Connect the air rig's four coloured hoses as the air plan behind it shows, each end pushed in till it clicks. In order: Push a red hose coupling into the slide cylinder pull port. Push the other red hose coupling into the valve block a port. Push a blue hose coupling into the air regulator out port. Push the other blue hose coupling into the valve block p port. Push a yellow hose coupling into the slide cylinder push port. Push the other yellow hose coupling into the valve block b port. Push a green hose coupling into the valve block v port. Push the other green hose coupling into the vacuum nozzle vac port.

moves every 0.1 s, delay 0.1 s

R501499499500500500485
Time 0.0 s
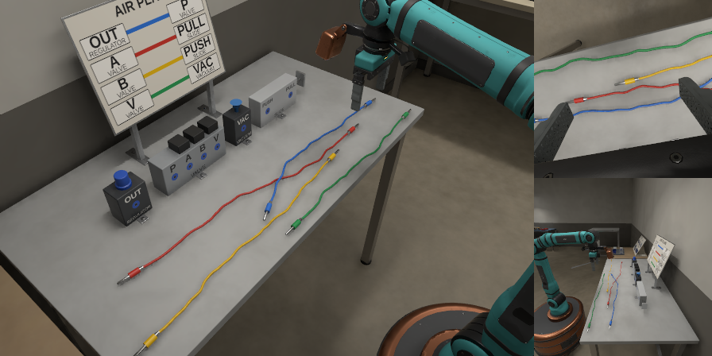C544 R561644476500600500436500423110

R500504503501505501500
R501511510502512502473
R501517516503518503500
R501521520503522503484
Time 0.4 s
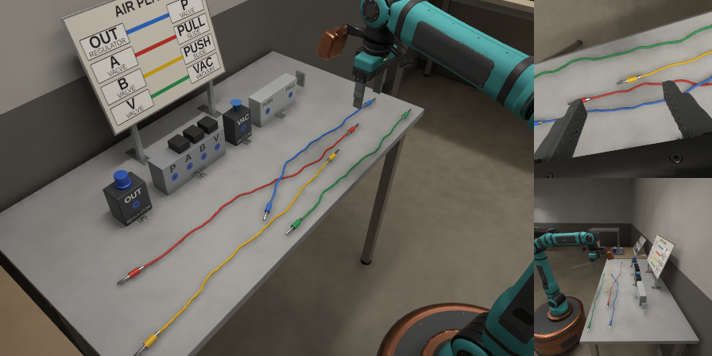C544 R561646478499600501431500428079

R501522522504523503500
R501523522504524503485
R502523522504524502500
R502523521504524502485
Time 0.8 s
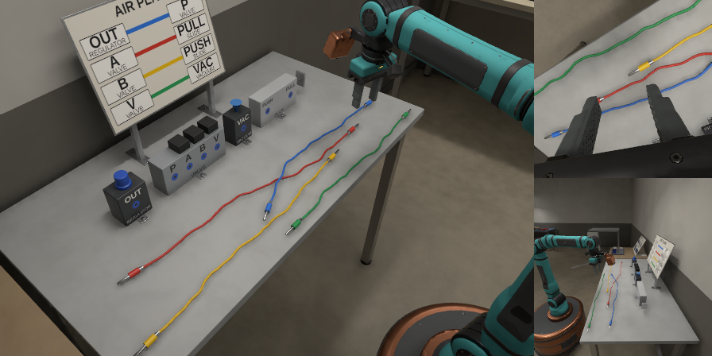C544 R561654485496600505415500447048

R502523521505523502500
R501523521505523502500
R501523522506524501500
R501523522505524501500
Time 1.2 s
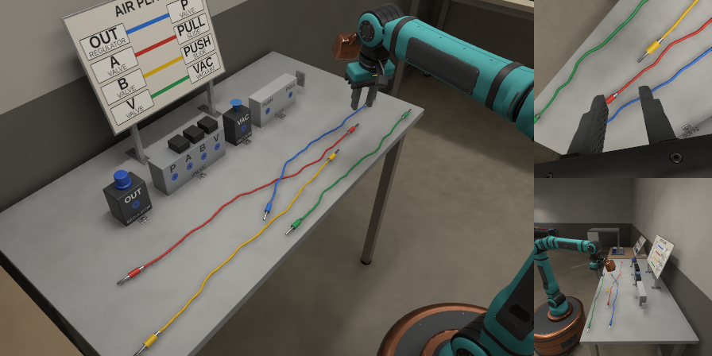C544 R562661492496599511404500471033

R501523522505524500500
R501523522505524500500
R501523521505524500500
R501523521506523500500
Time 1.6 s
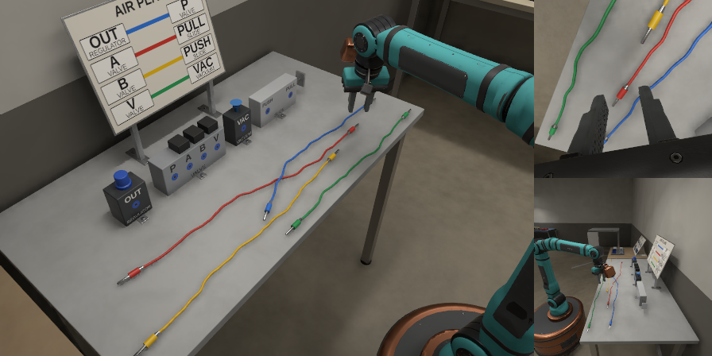C544 R562669499500599516400500498033

R502523521505523499500
R501523522505523499500
R501523522505524499500
R501523521505524498500
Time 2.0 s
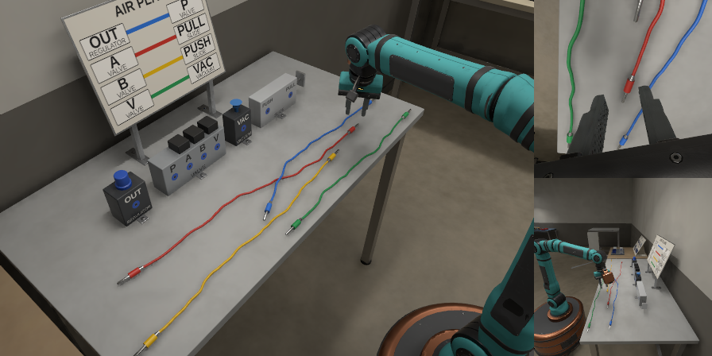C544 R562677507505598521403500523033

R502523521505524498500
R501523521505524498500
R501523521505523498500
R501523521504523497500
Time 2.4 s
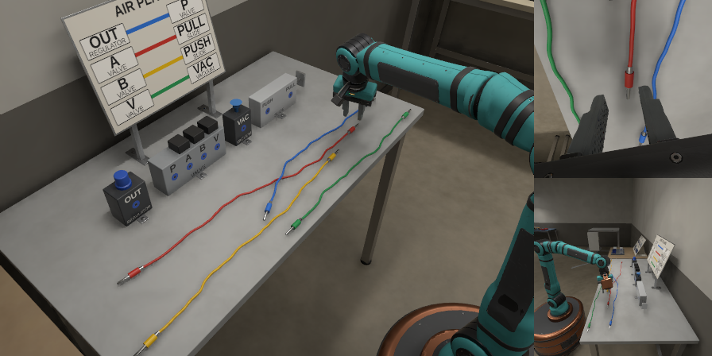C544 R563684514513596523412500548033

R501517517503519497500
R501511510502512498500
R501503504
R501500500
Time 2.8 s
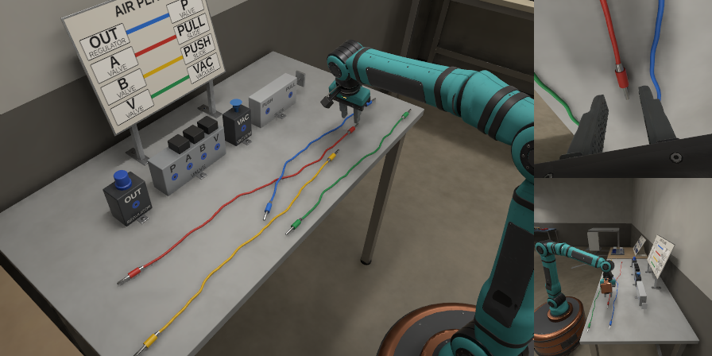C544 R563690519520595523423500564033

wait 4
R500498498
R500497498
hold
hold
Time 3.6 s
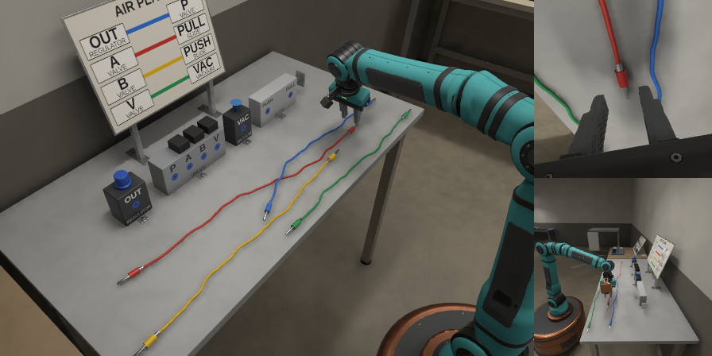C544 R563690519520595523424500565033

hold
R501501499
R502510500
R504522502
R505529504
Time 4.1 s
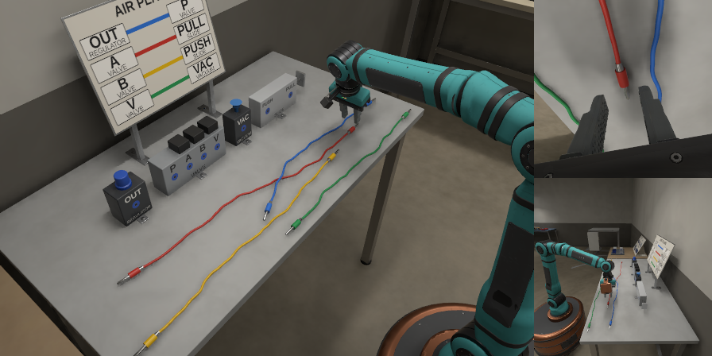C544 R563691519520595524424500565033

R505531504
R504526503
R504520502
R502512501
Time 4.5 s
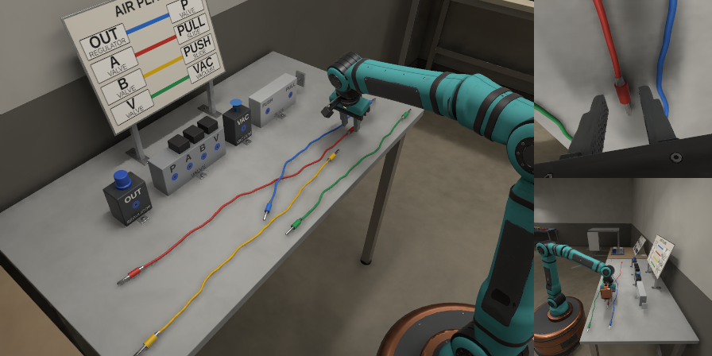C544 R564701520520595523424500565033

hold
hold
hold
hold
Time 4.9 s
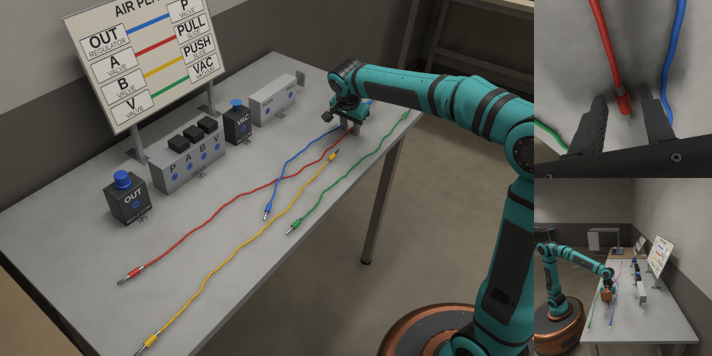C544 R565704521520595523424500565033

R501499499500501500467
hold
hold
hold
R500497499500499500500
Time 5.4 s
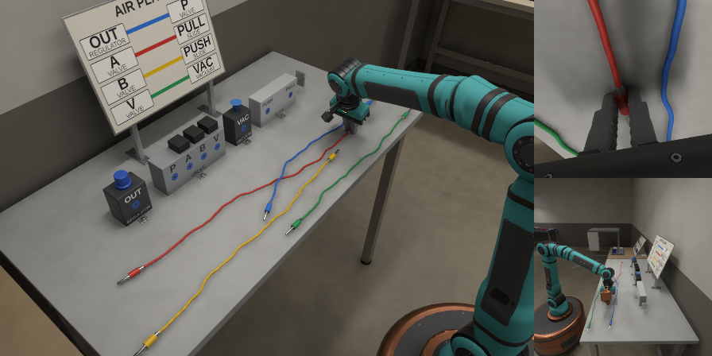C544 R565704521520595523424500565013

R498488500500496500500
R496478501500493500500
R495472502501487500500
R494471503501482500500
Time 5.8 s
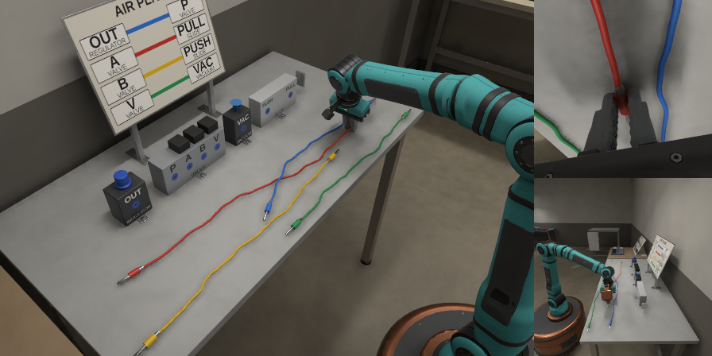C544 R564700521519595524421500562012

R492473504501478500500
R491475505500476501500
R489477507500475501500
R487479509500475501500
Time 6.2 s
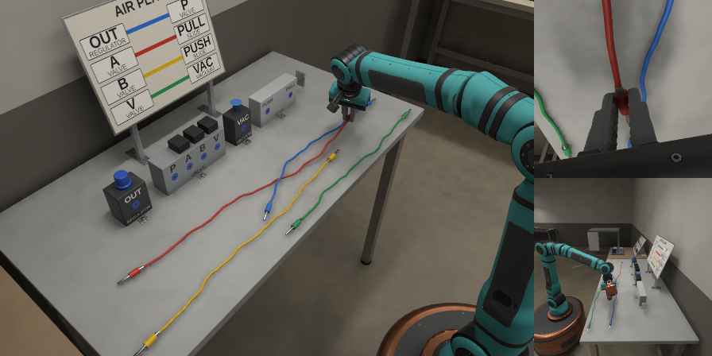C544 R561691523512595528408500538013

R485482510500475500500
R483484512500476500500
R482487513501476500500
R481489513501476500500
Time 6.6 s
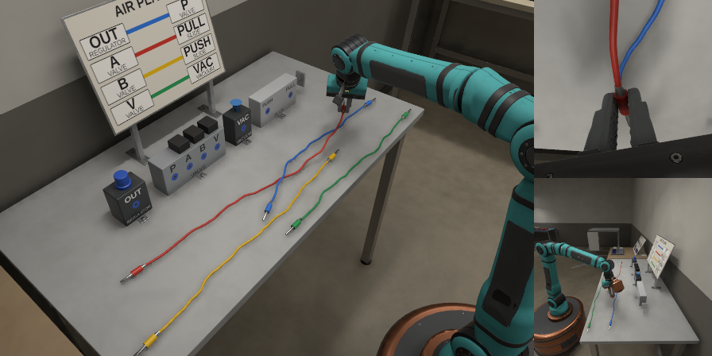C544 R557687527505595530401500516013

R481491513501475501500
R480494514500475501500
R480496514500475501500
R479498515500475500500
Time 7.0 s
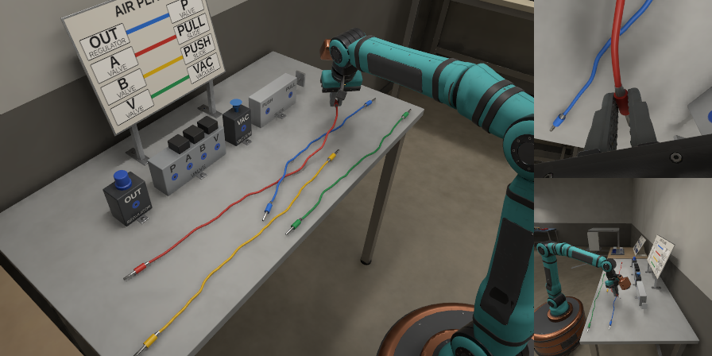C544 R551685531497595531401500488013

R479499514500475500500
R479499513500476500500
R478501513500476501500
R478503512500476501500
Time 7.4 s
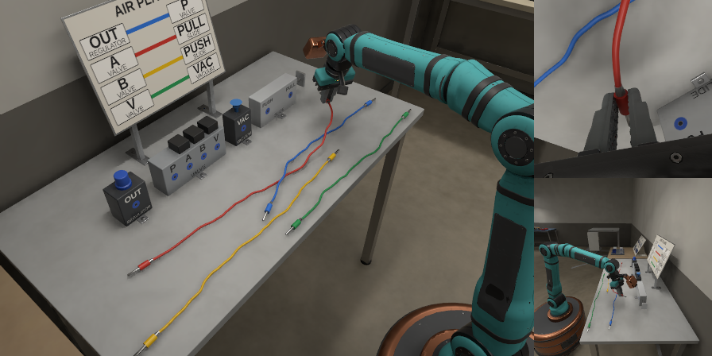C544 R543685537488595528409500459013

R479504512500475501500
R479507511500475500500
R479508510500475501500
R479510508500476501500
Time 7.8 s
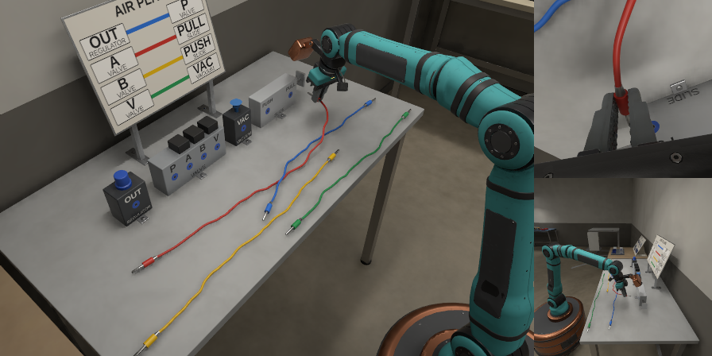C544 R537687540481595524421500438013

R479514506500481501500
R481515505500487500500
R486512502500493500500
R492507501
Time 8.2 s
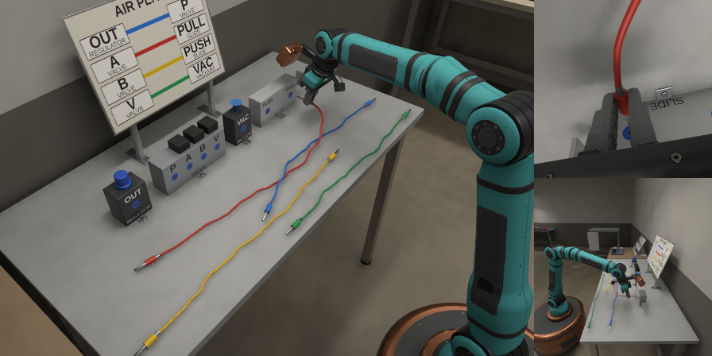C544 R531691543477595520435500424013

hold
hold
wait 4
R501498503
R501498507
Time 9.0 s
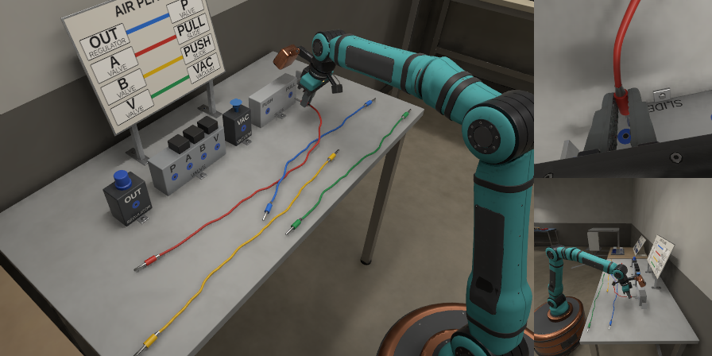C544 R529693543476595519436500423013

R500499510500499500500
R499499510
R496499508
R494498507
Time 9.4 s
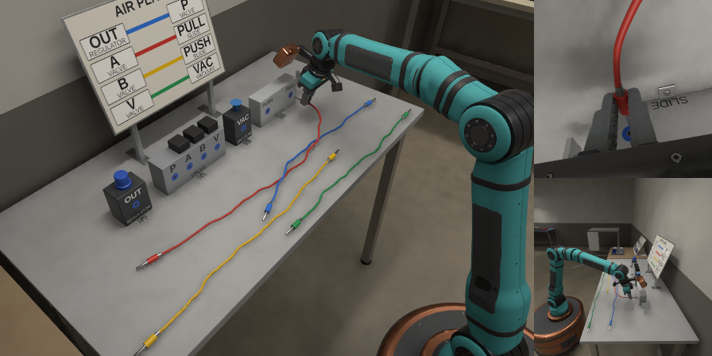C544 R529693546476595519437500422013

R493498506
R492498506
R491498506
R490498507
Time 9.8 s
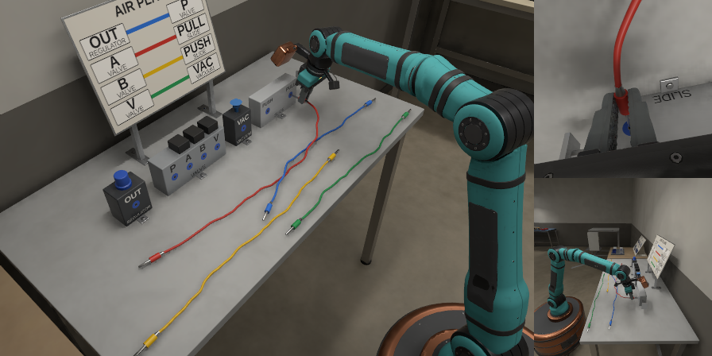C544 R527693549476595519437500422013

R490499507
R489498508
R490498507
R489498508
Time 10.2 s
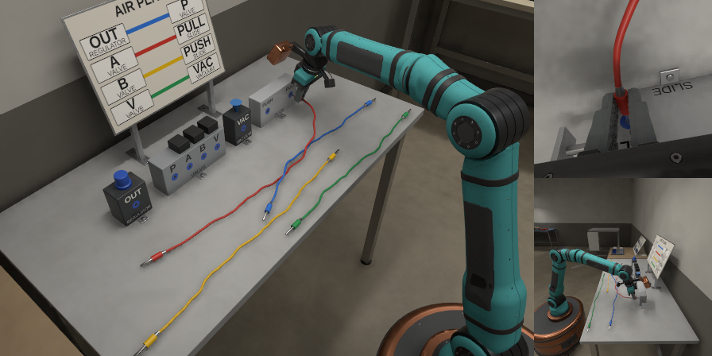C544 R524693551476595519437500422013

R488498508
R489498508
R489498508
hold
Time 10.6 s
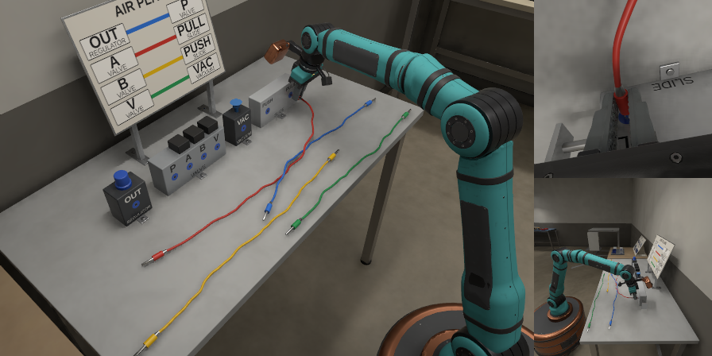C544 R523693552478596517437499422013

hold
R497498501
hold
hold
R496498502
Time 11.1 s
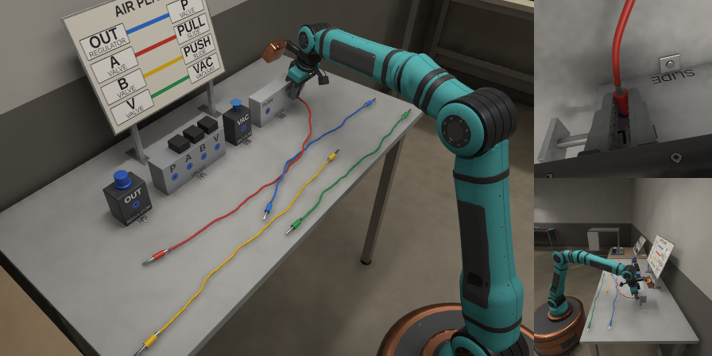C544 R521693554477596518437500422012

R495498502
hold
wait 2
R498498500
R501498498
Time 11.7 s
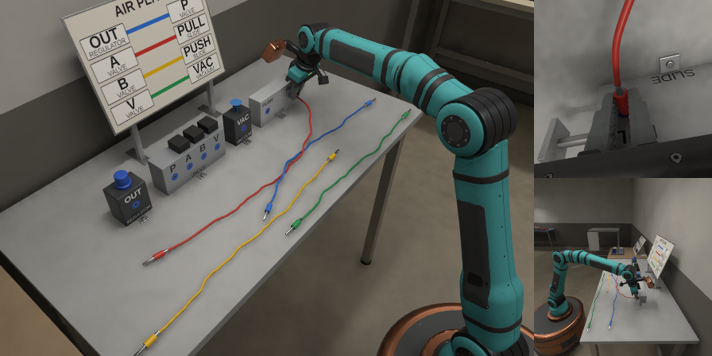C544 R521693554478596518437500423012

R502498497
hold
hold
hold
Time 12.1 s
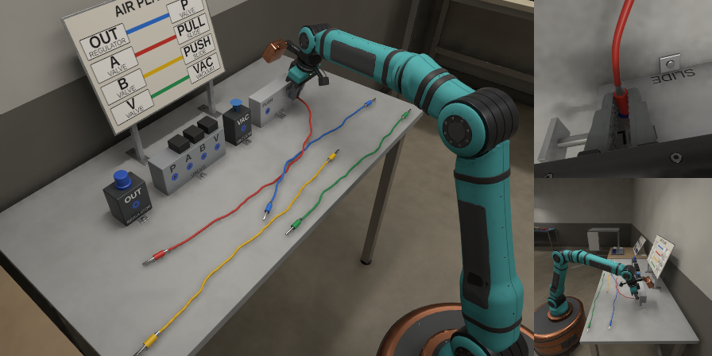C544 R521693554476595519437500423012

hold
R501497497500500500521
hold
hold
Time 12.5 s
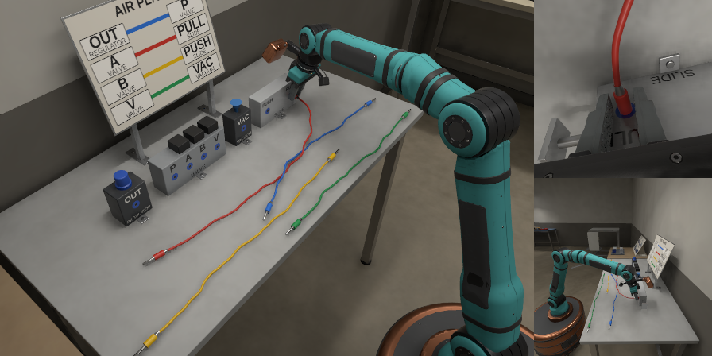C544 R521693553476595519437500423032

R500499499
hold
hold
hold
R504484493500499500500
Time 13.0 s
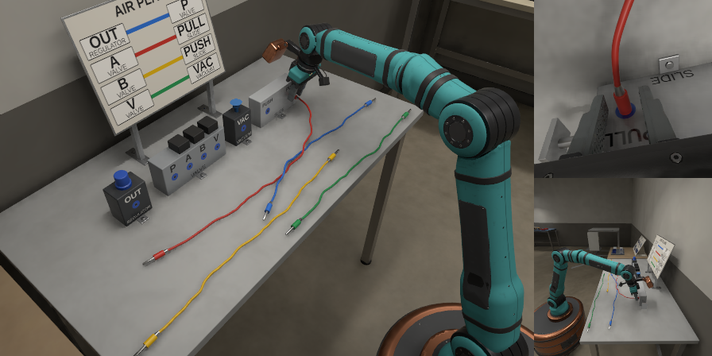C544 R521693553476595519437500423033

R505471486500497500500
R500463470500493500500
R490466455500489500500
R478478443500486500500
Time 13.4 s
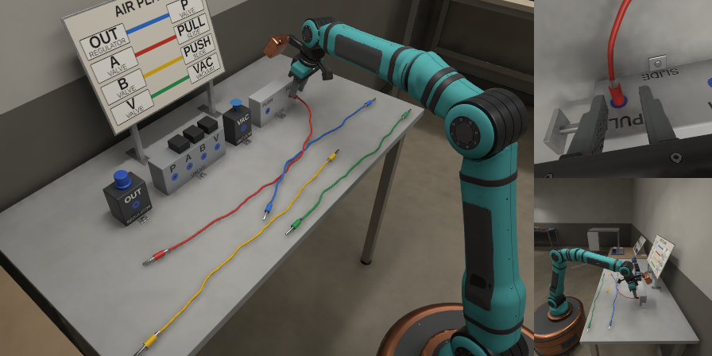C544 R522685548476595518440500420033

R470489438500485500500
R465498436500484500500
R464501436500484500500
R463502435500484500500
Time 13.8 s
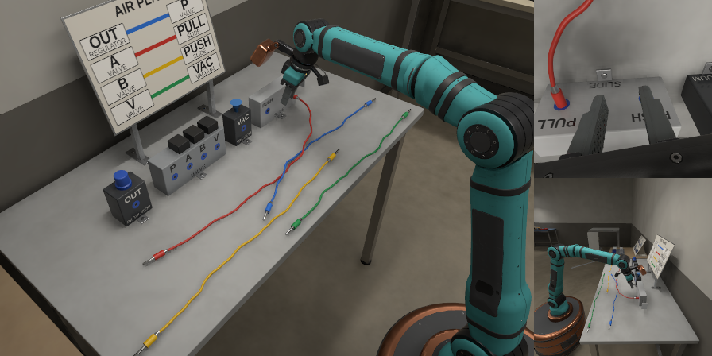C544 R512682529473595514454500411033

R463502434500484500500
R463503434500484501500
R463503435499484501500
R463503435499484501500
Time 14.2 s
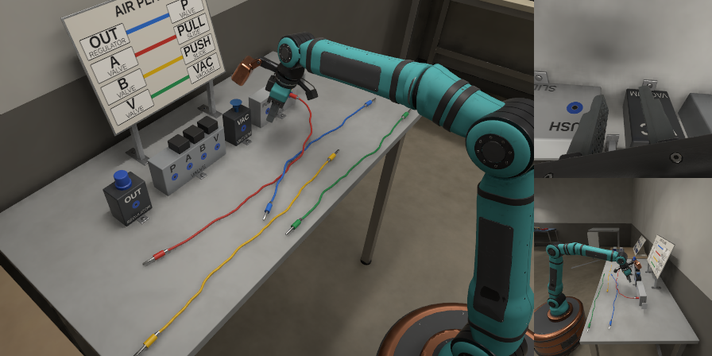C544 R499683507471595509472501404033

R463503436499484500500
R463502436499484500500
R463502436500483500500
R463502436500483501500
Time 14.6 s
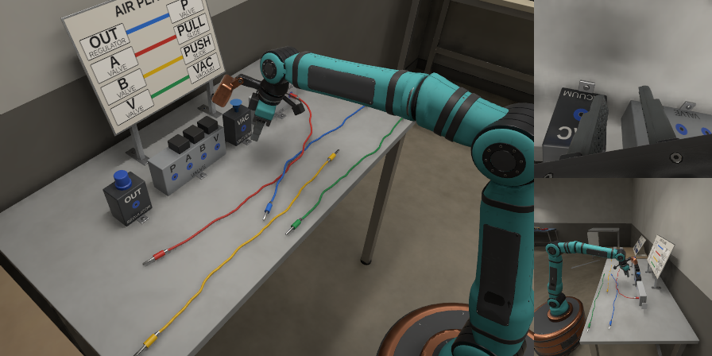C544 R489684489470595504487501401033

R463503435499484501500
R463503435499484501500
R463503436499484500500
R463503436499484500500
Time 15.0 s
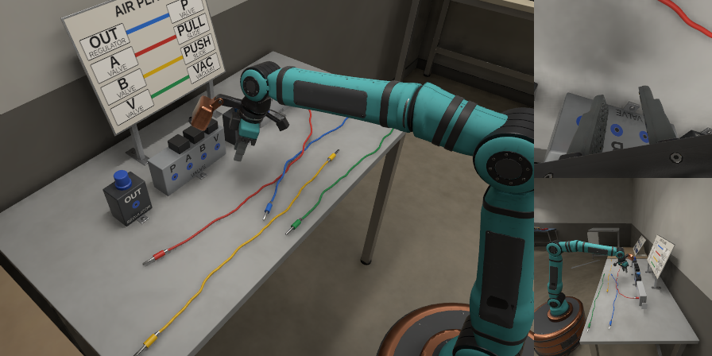C544 R477685469469595499505501400033

R463503436499484500500
R463503436499484500500
R464503436499484501500
R464503436499484501500
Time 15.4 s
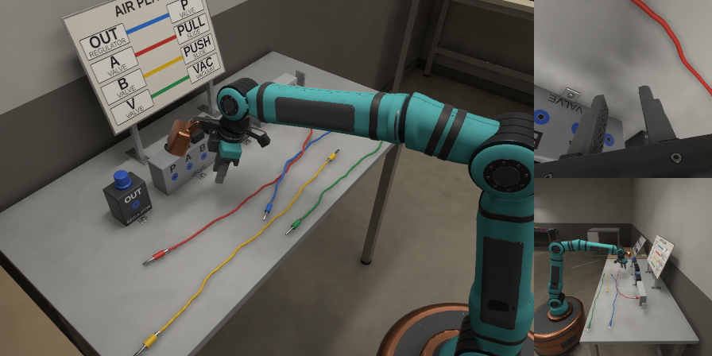C544 R465687449471595493523500403033

R464503436499483501500
R463503436500483500500
R463503436500484500500
R463503436500484500500
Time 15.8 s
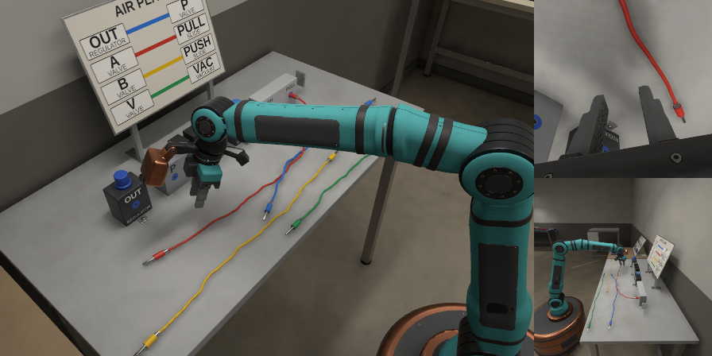C544 R452688426473595488542501409033

R465503438499484501500
R468502445499486501500
R474502454499488500500
R483500469
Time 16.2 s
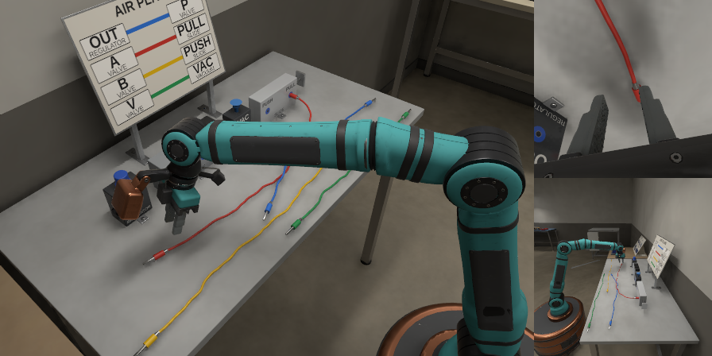C544 R442690410474595484555501416033

R492499483499496500500
hold
hold
hold
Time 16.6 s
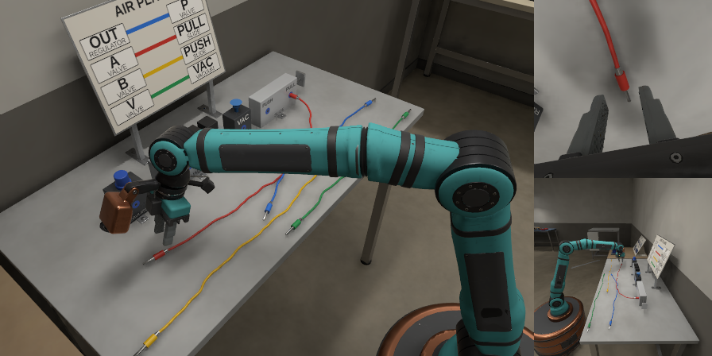C544 R439690404476595482559500419033

hold
hold
R501498501
R502498502
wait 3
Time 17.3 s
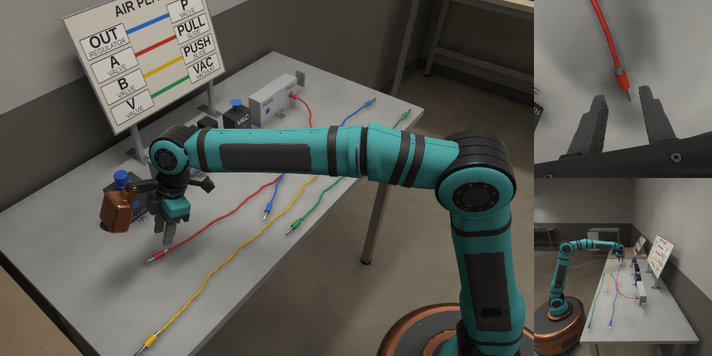C544 R439690404475595482559500419033

hold
R497510497500498501500
R493521495500497501500
R491530494500496500500
R492531494500497500500
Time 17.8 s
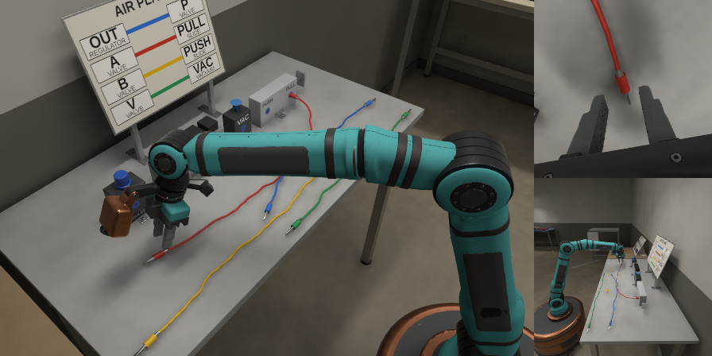C544 R437694403475595481560500420033

R495527495
R497521496
R499512498500499500500
hold
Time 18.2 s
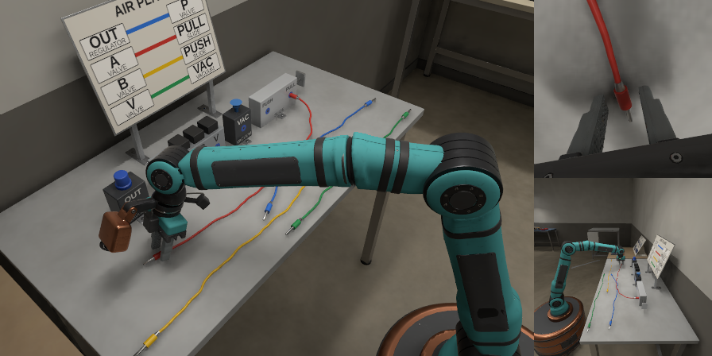C544 R435702402476595481562500422033

R501501500
hold
hold
R501498500500500500467
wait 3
